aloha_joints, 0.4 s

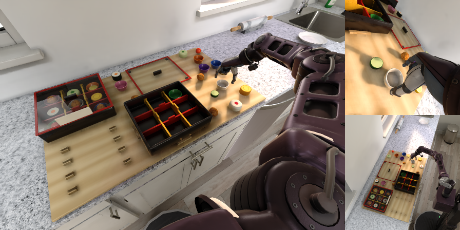R joints 95 76 -114 52 139 -57 -68, 469 -538 973, 0 0 -100, 89 46 0, 45, tips 13 0 104, 13 79 105, 6 36 62, -8 34 55, -18 32 50. Torso joints 705. Base. Camera 115 -43 1419, 53 -32 -79, -52 -85 0
[1.654, 1.320, -1.997, 0.901, 2.424, -0.988, -1.189, 0.55, 0.013, 0.000, 0.104, 0.013, 0.079, 0.105, 0.006, 0.036, 0.062, -0.008, 0.034, 0.055, -0.018, 0.032, 0.050, 0.705, 0.000, 0.000, 0.000]

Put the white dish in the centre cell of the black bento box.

[1.551, 1.295, -1.975, 0.865, 2.500, -0.946, -1.256, 0.56, 0.013, 0.000, 0.104, 0.013, 0.078, 0.105, 0.006, 0.037, 0.061, -0.008, 0.034, 0.055, -0.018, 0.033, 0.050, 0.705, 0.000, 0.000, 0.000]
